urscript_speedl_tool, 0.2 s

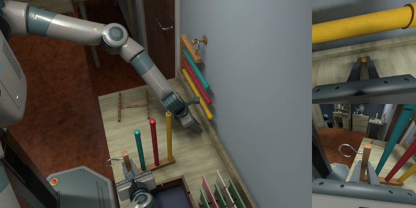R -163 917 521, -32 45 83, 93 0 36, 19. L 142 1010 764, 47 87 14, 26 1 -97, 21. Base. Camera 1029, -4 74 67, 100 6 0

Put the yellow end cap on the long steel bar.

speedl(in_tool([0.000, 0.000, 0.000, 0.00, 0.00, 0.00]), a=5) # right
rq_move(255) # right
speedl(in_tool([0.000, 0.002, -0.064, 0.00, 0.00, 0.00]), a=5) # left
rq_move(255) # left
set_base([0.000, 0.000, 0.00])
